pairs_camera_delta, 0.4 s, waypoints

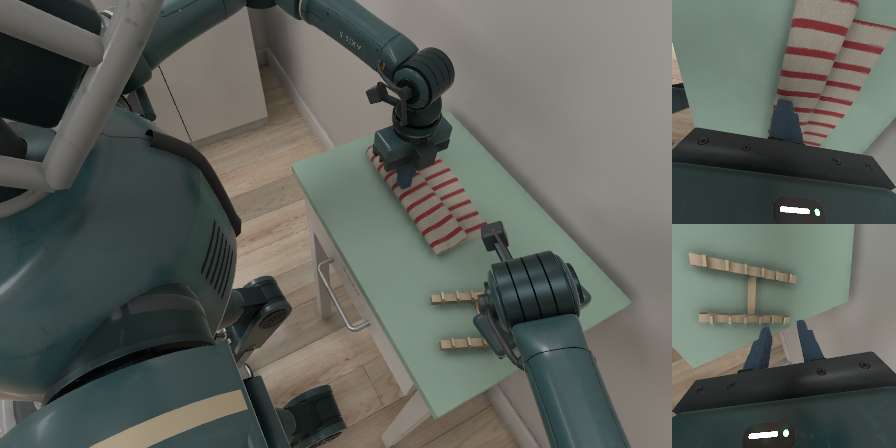R 248 129 523, 39 34 85, 80 -58 -14, 36. L 119 -76 702, 2 54 84, 90 -37 22, 0. Base. Camera 705, -1 -55 -84

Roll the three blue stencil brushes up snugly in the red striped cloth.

R: position x=+0 y=+0 z=+0 | L: position x=-3 y=+6 z=+6 rotation rx=-0.1 ry=-0.2 rz=+0.1 | base forward=+0 left=+0 turn_left=+0.0
